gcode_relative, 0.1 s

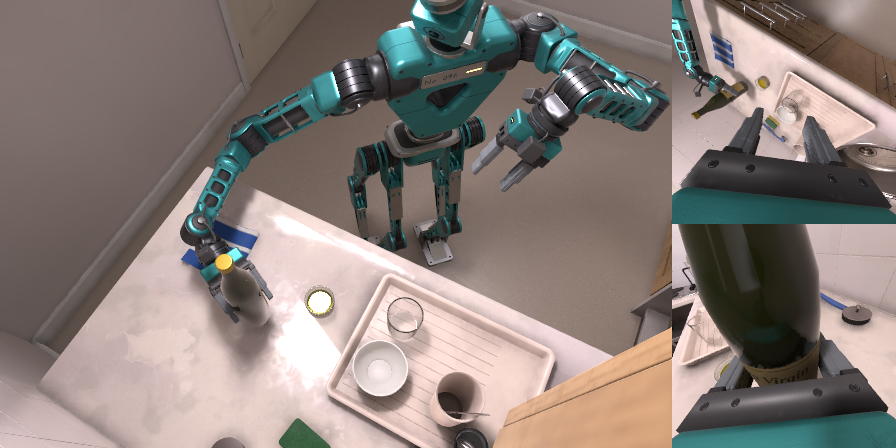R 441 -576 1035, 89 35 -28, 37 -93 1, 76. L 407 -60 1256, 7 -56 -83, 54 71 -44, 56. Camera 832 -450 2069, -45 9 -89, 28 96 -5

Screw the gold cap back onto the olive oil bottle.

T1 G91 G1 X-0.3 Y-1.4 Z-9.4 A0.0 B0.0 C0.0 S66.2
